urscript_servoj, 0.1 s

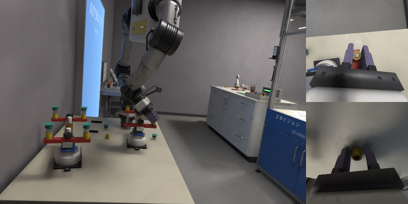R joints 0 21 -81 89 3 -68 60, 95 -53 17, 0 0 -100, 34 -94 0, 38. L joints 45 55 -117 113 62 -84 40, 116 355 177, -58 40 -71, 57 82 0, 20. Torso joints 693. Base. Camera 599 1258 439, -45 -87 -18, -89 44 10
servoj([-0.0053, 0.3651, -1.4106, 1.5532, 0.0525, -1.1914, 1.0536]) # right
rq_move(152) # right
servoj([0.7772, 0.9597, -2.0424, 1.9730, 1.0801, -1.4634, 0.6972]) # left
rq_move(202) # left
set_torso([0.693])
set_base([0.000, 0.000, 0.0000])

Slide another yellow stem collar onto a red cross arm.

servoj([-0.0050, 0.3635, -1.4098, 1.5472, 0.0527, -1.1868, 1.0526]) # right
servoj([0.7717, 0.9540, -2.0414, 1.9597, 1.0779, -1.4568, 0.6934]) # left
rq_move(255) # left
set_base([0.000, 0.000, -0.0001])
